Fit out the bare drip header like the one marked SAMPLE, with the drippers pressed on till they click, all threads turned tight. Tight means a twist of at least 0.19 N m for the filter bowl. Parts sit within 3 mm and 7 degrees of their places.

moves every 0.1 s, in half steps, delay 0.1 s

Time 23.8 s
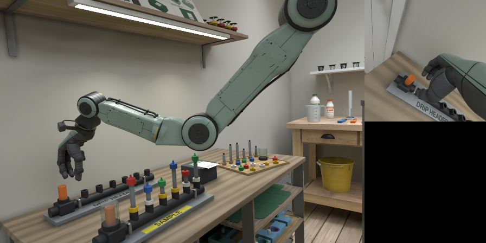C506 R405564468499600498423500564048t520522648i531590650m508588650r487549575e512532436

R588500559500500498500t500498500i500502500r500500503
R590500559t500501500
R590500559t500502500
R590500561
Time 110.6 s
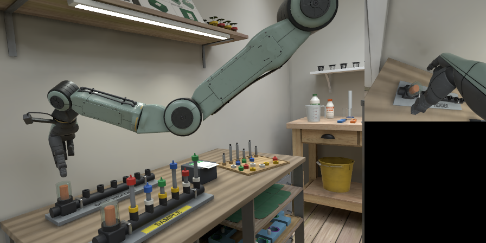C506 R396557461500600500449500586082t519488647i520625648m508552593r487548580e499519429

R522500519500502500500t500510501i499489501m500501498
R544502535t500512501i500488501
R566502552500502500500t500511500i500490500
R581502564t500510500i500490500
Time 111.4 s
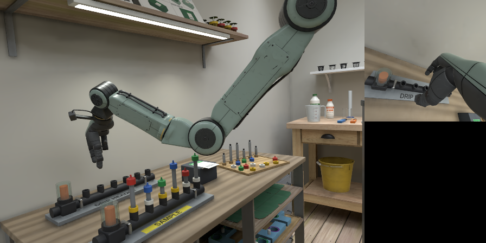C506 R421557481499600501452499588044t520512649i520599650m508553590r487548580e515534437

R587504569500504500500t500510500i500489500
R585502568t500509500i501489500
R585502568502502498500t500509500i501489500
R585502568502504498500t500509500i500494500
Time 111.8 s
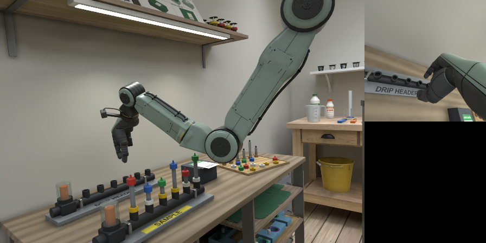C506 R440558497499600501453498589025t520525649i520585650m508553590r487548580e527542442

R585502566t500508500i500496500
R585502566500502498500t500503500i500497500
R585502568500504498500i499500500
R585502568t500504499i500495499m500500499r500500499
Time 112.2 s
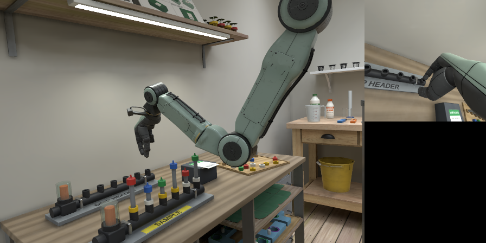C506 R460558512499600502455498589014t520533649i520579650m508553590r487548580e538547446

R585502568502502500500t500501500i500499500m500500501r500501500
R585504566502504500500t500502500i500498500m499500500
R585502566t500509498i501492498m500500497r500500498
R585502568t500501500i500499500m500500499r500499500
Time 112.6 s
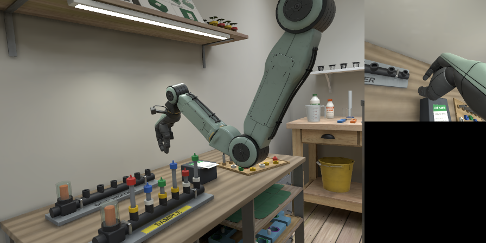C506 R479559527499600502458498591011t520535648i521577650m508552589r487549579e547549451

R583502568500504500500t500498501i500503501m500500501
R585502566
R585502566502502498500
R585502568502504498500
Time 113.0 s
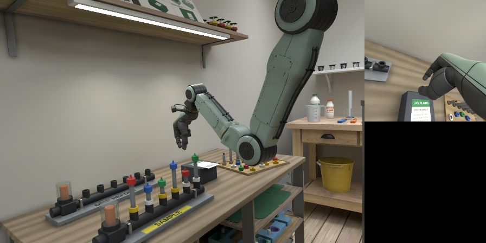C506 R498559542499600502459498591011t520535649i521578650m508552589r487548579e555550456

R583500568
R585500566502502500500
R585502566502504500500
R585502568
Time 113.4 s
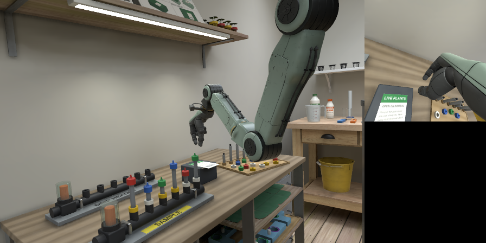C506 R517560558499600503461497592012t520535649i521578650m508552589r487548579e561549462

R585502566
R585502566502504500500
R585500568
R585502566
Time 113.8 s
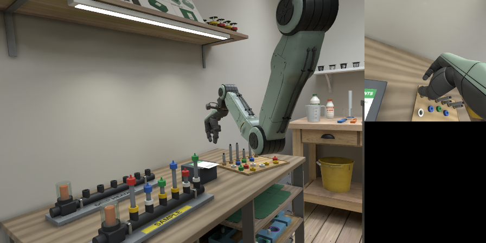C506 R536560573498600503463497593012t520535649i521578650m508552589r487548579e568546470

R583504566502504500500
R581506564
R565514550
R544522533502502498500
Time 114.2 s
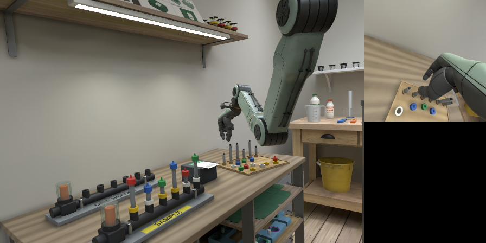C506 R554562587498600503465496594012t520535649i521578650m508552589r487548579e575541480

R520516516
hold
hold
hold
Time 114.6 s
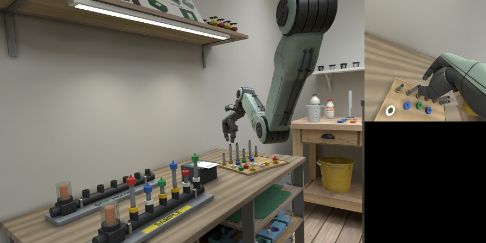C506 R558564591499600504465496594012t520535649i521578650m508552589r487548579e577539482

hold
R500522498
R500542498
R500548498
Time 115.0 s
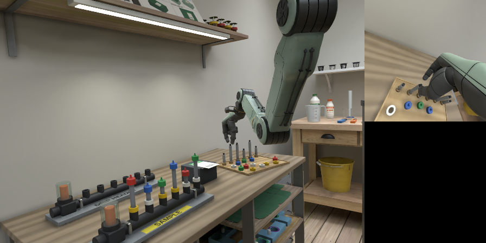C506 R558568590499600504465496594012t520535649i521578650m508552589r487548579e577540481

R502542500
R502536500
R500526500
hold
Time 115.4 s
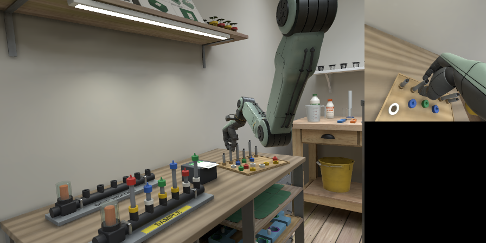C506 R558577590499600504465496594012t520535649i521578650m508552589r487548579e577542478

R500502498
hold
R500500500
Rt500503500i500498500
Rt500507500i500495500
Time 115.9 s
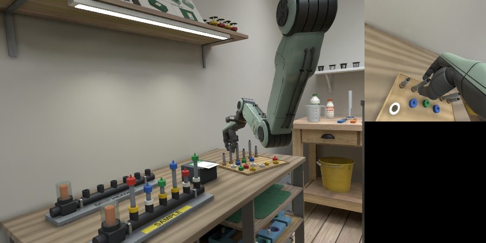C506 R558578590499600504465496594012t520535649i521578650m508552589r487548579e577542478

R500502500i500495500
Rt500506500i500494500
Rt500505500i501495500
Rt500501499i500498499
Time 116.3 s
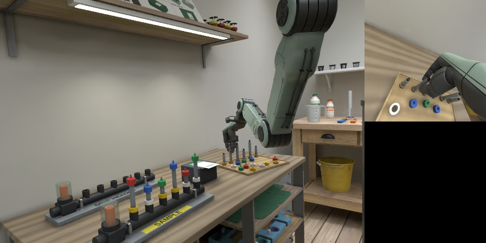C506 R558578590499600504465496594002t520541649i521573650m508552589r487548579e577542478

Rt500507497i501493497m500500499r500501499
Rt501513495i502487495m500500496r500500497
R500494500t502517494i503484495r500500496
R500470500m500500496
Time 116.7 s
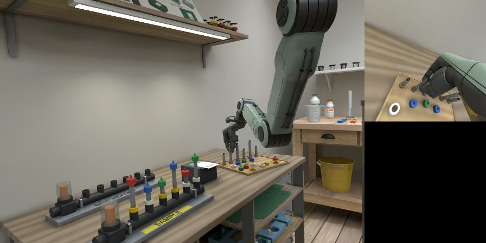C506 R558578590499600504465496594000t520543648i521571650m508553588r487548578e577542478

R498442498m500500496r500500497
R487420488r500500497
R470412478m500500496r500500497
R446428461m500500496r500501497
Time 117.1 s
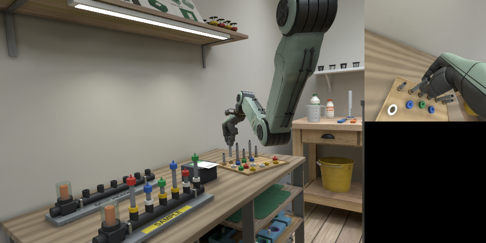C506 R557567589499600505465495594000t520543648i522570650m508553583r487548574e577541480

R428452445r500501497
R417476436t502515495m500500497r500501497
R411492431m500501497
R409498431r500501498
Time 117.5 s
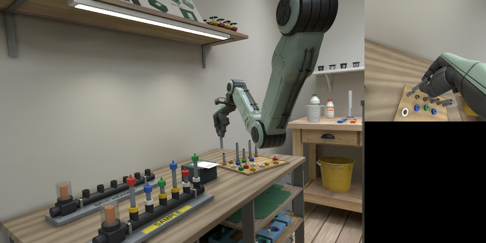C506 R543555579499600505466495594000t520543648i522570650m508553579r487549570e571543476

R413500433
R413500433
R413498433m500500499r500502499
R413498433
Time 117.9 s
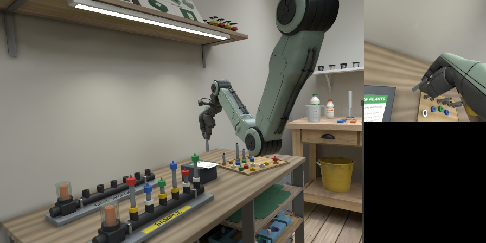C506 R523554564499600505466495594000t520543648i522570650m508554576r487550568e563547467

R413498433
R413500433
R413500433
R413498433
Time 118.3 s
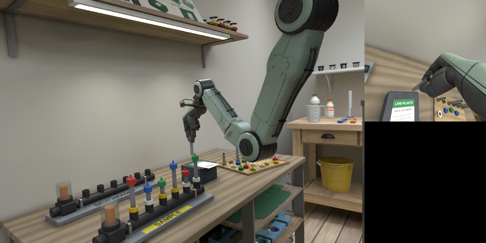C506 R504554549499600505466495594000t520543648i522570650m508554576r487552567e556549460

R413496435
R413498433
R415498434
R415498434
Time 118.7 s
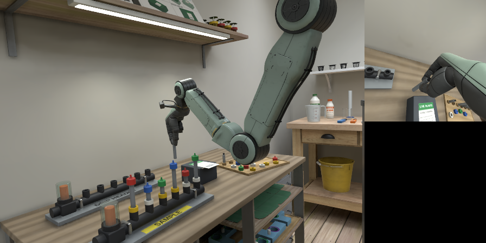C506 R485554534499600505466495594000t520543648i522570650m508554576r487552567e548548454

R413498433
R413498433498500502500
R413498435
R415498436
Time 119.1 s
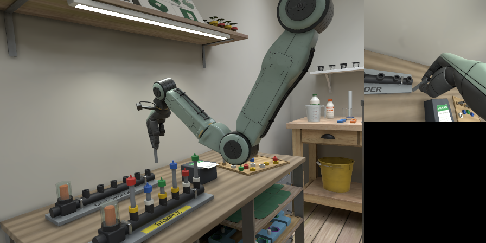C506 R465553519499600504466496594000t520543648i522570650m508554576r487552567e539546450

R415498434
R415498434
R413496433
R413496433
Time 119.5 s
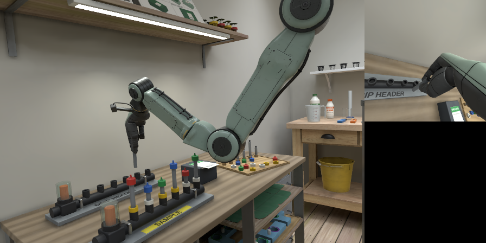C506 R446553504499600504466496594000t520543648i522570650m508554576r487552567e528542445

R413498433
R415498434t503515495
R415498434
R415504436
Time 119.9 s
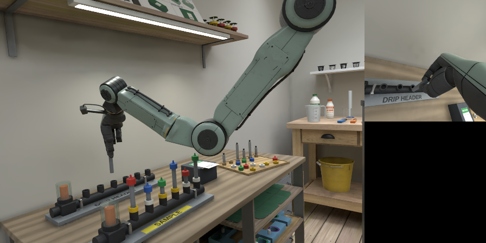C506 R426553489499600504466496594000t520543648i522570650m508554576r487552567e516535439

R421514438
R443530455
R469540476
R489528491
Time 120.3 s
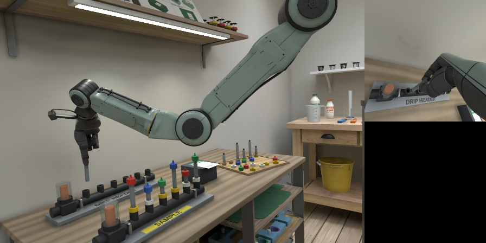C506 R410556476499600504466496594000t521543648i522570650m508554576r487552567e506526434

R498508500
hold
hold
R504508502506500501500
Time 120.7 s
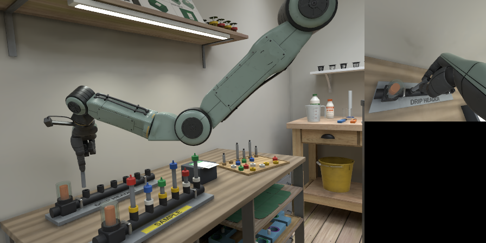C506 R408560475499600504466496594000t521543648i522570650m508554576r487552567e506526433

R506516503510500501500
R506520501
R502520500502500500500
R500520500
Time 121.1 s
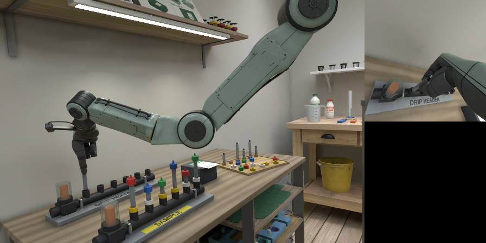C506 R409562475498600508466492594000t521543648i522570650m508554576r487552567e507528432

R500520500
R502520500
R502518500
hold
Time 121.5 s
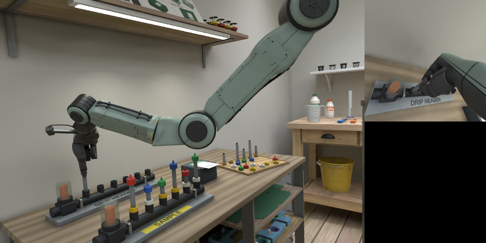C506 R409564475497600509466491594000t521544648i522571650m508554576r487552567e508529432

hold
R502510498t501511497i501488496
R502504498t500504499i500496499
Rt500499500i501500500
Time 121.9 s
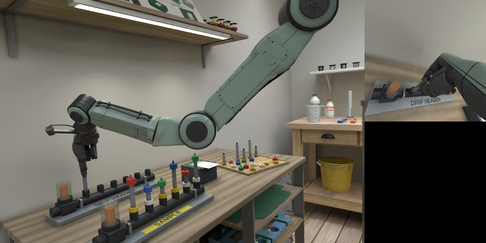C506 R409564475497600509466491594000t521544648i522571650m508554576r487552567e508529432

Ri500501500
hold
R504504502t501499500i500501500
R525502513t500497500i500502500
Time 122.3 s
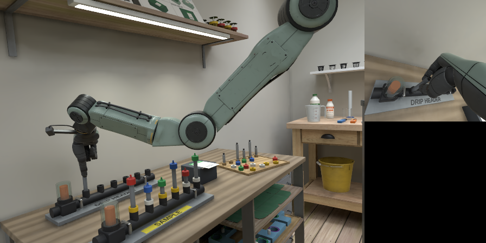C506 R409565475498600508466491594003t520542648i522573650m508554576r487552567e508529432

R549500526t499492500i499507499m500499503r500498504
R572500537t499490500i498509499m500500505r500497507
R587500544498500502500m500499509r500497508
R593502549i499503500r500499507
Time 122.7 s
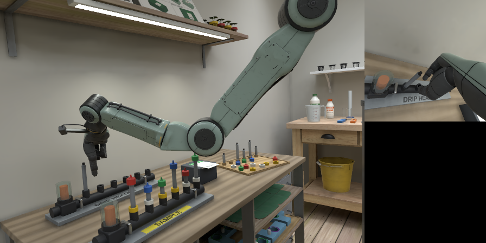C506 R419565480498600508466491593013t520535648i521579650m508553578r487550571e516536434

R593502549m500501505r500500505
R593502547500500500500m500500503r500500503
R593502547m500500503r500500502
R595502549498500500500
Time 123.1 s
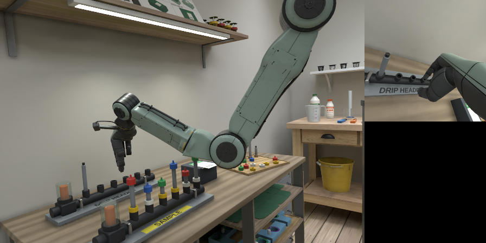C506 R440565491496600507465492593018t520531648i520583650m508553586r487549578e532546437

R593502549m500500502
R593502549m500500502
R593500547500502500500
R593500547
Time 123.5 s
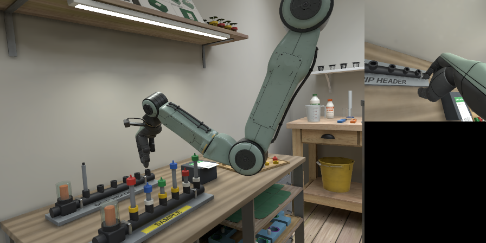C506 R461566502496600506465493593018t520531648i520583650m508552589r487549579e546552438

R593502547498500500500
R593502547
R593502549500500500500
R593502549
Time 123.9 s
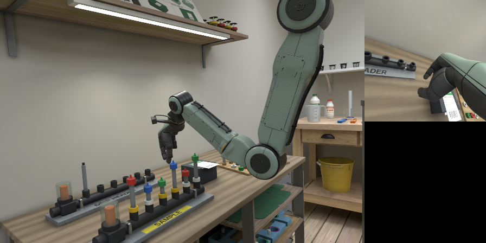C506 R482566513495600505465493594018t520531648i520582650m508552589r487549580e558555438

R593502547500500500500
R593502547
R593502547498502500500
R593500547
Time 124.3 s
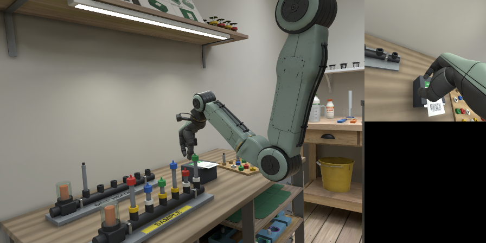C506 R503566523494600505465493593018t520531648i520582650m508552589r487549580e567557437

R595502547500500500500
R595502547500500500500
R593502549
R593502549500500500500
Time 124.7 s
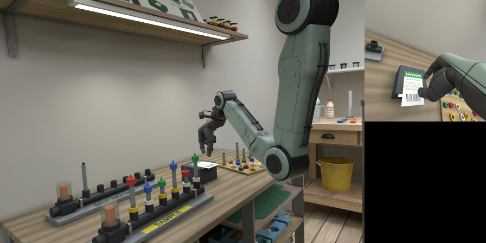C506 R524566534493600504465494594018t520531648i520582650m508552589r487549580e572557439

R593502547
R593500547500502500500
R593500549498502500500
R593500547
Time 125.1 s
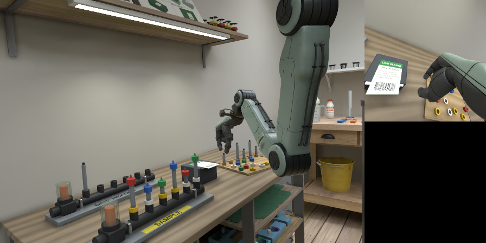C506 R545567545492600503465494594018t520531648i520582650m508552589r487549580e576556444

R593500547500500500500
R593502547
R593502547500500500500
R593500547
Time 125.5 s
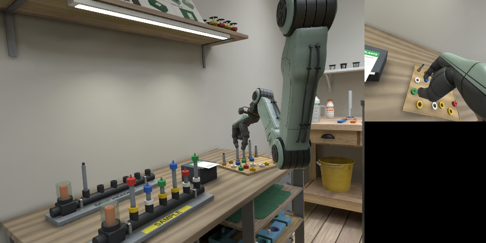C506 R566567556491600502465495594018t520531648i520582650m508552589r487549580e581554453

R593502549498502500500
R593508547
R589518545500500500500
R574542539
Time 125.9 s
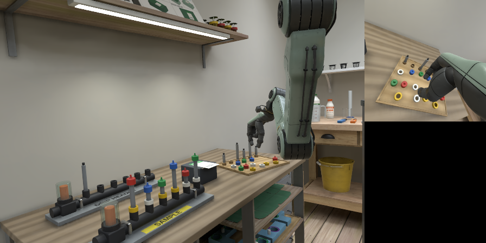C506 R587568566491600501466496594018t520531648i520582650m508552589r487549580e589549464

R555566529
R531572514
R509562505
R498536500
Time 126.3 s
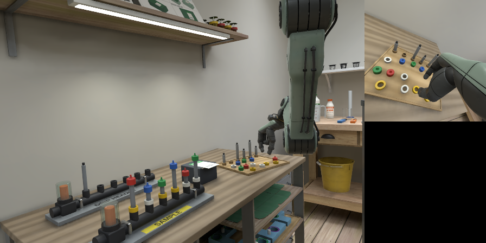C506 R599580573490600500465496594018t520531648i520582650m508552589r487549580e595547467

hold
hold
hold
hold
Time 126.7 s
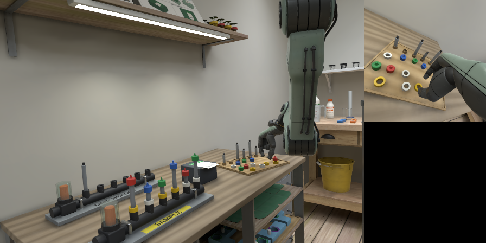C506 R599585573491600501465496594018t520531648i520582650m508552589r487549580e594548466

hold
R498518498
R498534498498500502500
R498534498
R500524500
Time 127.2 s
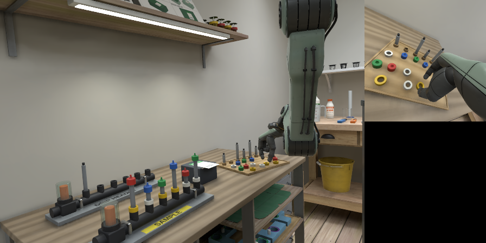C506 R599589572490600500465496594018t520531648i520582650m508552589r487549580e594548465

R500514498
hold
hold
hold
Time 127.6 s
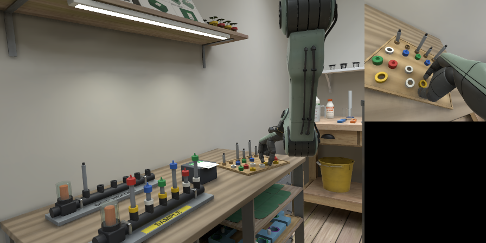C506 R599592572490599500465497594018t520531648i520582650m508552589r487549580e594548465

R500502502
Rt500503500i500497500
hold
Rt499503500i500497500
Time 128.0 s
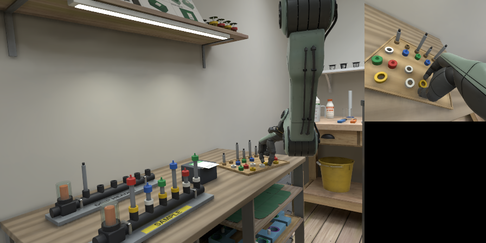C506 R599593573490599500466497594016t520532648i520581650m508552589r487549580e594548465

Rt499503500i500496500
hold
Rt500503500i500496500
R500496500t500498500i500501500
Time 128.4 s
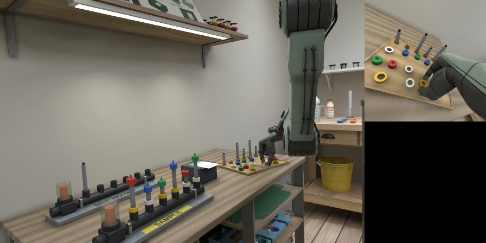C506 R599592573490599500466496594011t519535648i520578650m508552589r487549580e594548465

R500472500t501502499i501497499m500500499r500500499
R498442498t501506498i501493498m500500497r500500497
R487420492t501510498i501490498m500500496r500500496
R470410484m500500496
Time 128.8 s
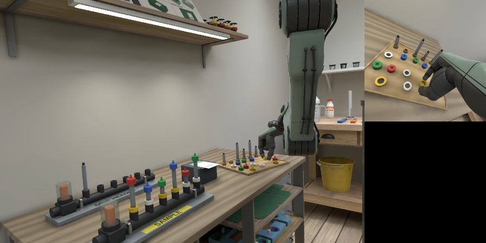C506 R599584572490600500466496594010t520536648i521576649m508553587r487549577e594548465

R445422471m500500496r500500497
R422446461498498500500m500500496r500500497
R409468455498496500500m500500496r500500497
R403480450m500500496r500501497
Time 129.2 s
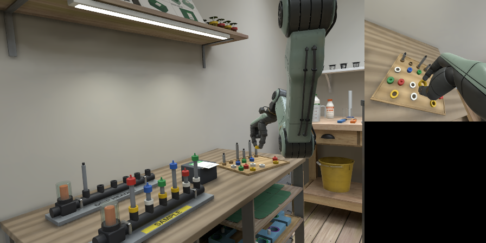C506 R585568566491600501465496594009t520536648i521575650m508553582r487549573e590549464

R401488450500496502500
R401490450m500500497r500501497
R403488450498496500500
R403488450498496500500m500501497r500501497
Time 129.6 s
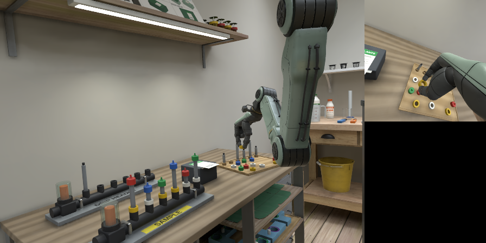C506 R563565554491600500463496593009t520536648i521575650m508553578r487550570e582553455

R403488450
R403488450500498502500
R405488453500496502500
R405488453
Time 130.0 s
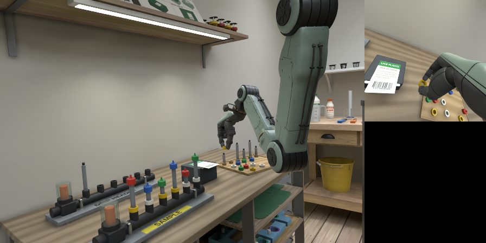C506 R542563543491600500461496592010t520536648i521575650m508554576r487551568e576555448

R403488450498496502500
R403488450
R403488452
R405488453500496500500
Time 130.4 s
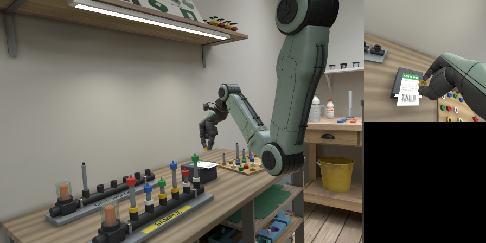C506 R520560532491600500459497591010t520536648i521575650m508554576r487551568e570556444

R405488451
R405488451500496502500
R403488452
R403488452
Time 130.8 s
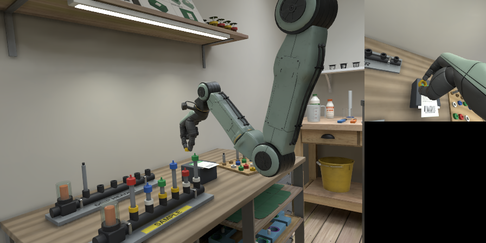C506 R499557521491600500457496590010t520536648i521575650m508554576r487551568e564555443

R403486450498496502500
R403486450
R405488453500496500500
R405488453
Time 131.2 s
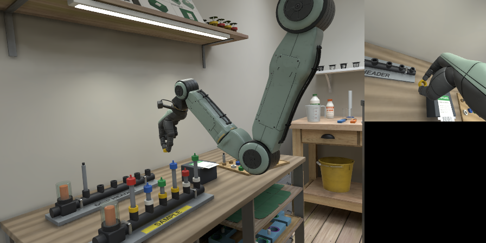C506 R477554510491600499456497590010t520536648i521575650m508554576r487551568e553553444

R403486450500498502500
R403488450500498502500
R405488453500496502500
R405488453
